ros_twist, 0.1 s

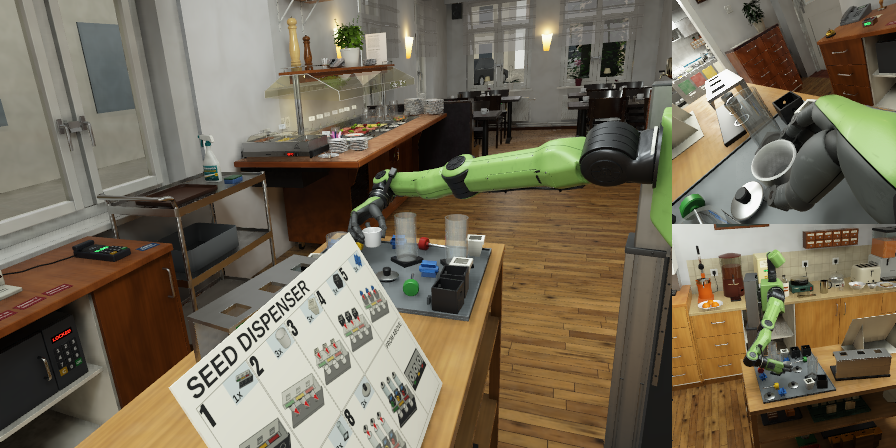R 107 -708 91, 58 62 -53, 71 -70 -2, 41, tips 15 18 124, 23 74 125, 6 73 125, -10 40 59. Base. Camera 1143 -77 519, -77 -56 -30, -56 82 -8

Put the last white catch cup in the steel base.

twist: {linear: {x: 0.024, y: -0.035, z: 0.125}, angular: {x: 0.39, y: 0.44, z: -0.16}}
gripper: {position: 0.026}
thumb: {thumb_x: 0.000, thumb_y: 0.000, thumb_z: 0.000}
index: {index_x: 0.000, index_y: 0.000, index_z: 0.000}
middle: {middle_x: 0.000, middle_y: 0.000, middle_z: 0.000}
ring: {ring_x: 0.000, ring_y: 0.000, ring_z: 0.000}
cmd_vel: {linear: {x: 0.000, y: 0.000}, angular: {z: 0.00}}
